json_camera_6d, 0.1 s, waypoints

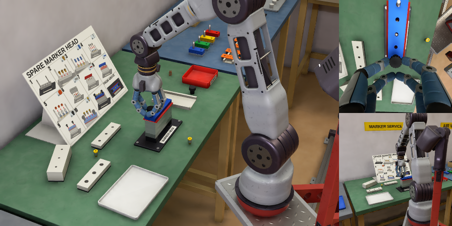R -69 -8 1673, 1 83 56, 94 19 -29, 23, tips 18 -19 147, 18 20 147, -18 7 143, -18 -7 143. Base. Camera 1078, 0 -83 -56
{"arm": {"position": [-0.069, -0.008, 1.673], "rotation": [0.348, -0.528, 0.775, 0.937, 0.188, -0.293], "gripper": 0.023, "thumb": [0.018, -0.019, 0.147], "index": [0.018, 0.020, 0.147], "middle": [-0.018, 0.007, 0.143], "ring": [-0.018, -0.007, 0.143]}, "base": [0.000, 0.000, 0.000]}

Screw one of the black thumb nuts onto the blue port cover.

{"arm": {"position": [-0.057, -0.007, 1.674], "rotation": [-0.362, -0.519, 0.774, 0.932, -0.211, 0.294], "gripper": 0.025, "thumb": [0.018, -0.020, 0.147], "index": [0.018, 0.020, 0.147], "middle": [-0.018, 0.007, 0.143], "ring": [-0.018, -0.008, 0.143]}, "base": [0.000, 0.000, 0.000]}
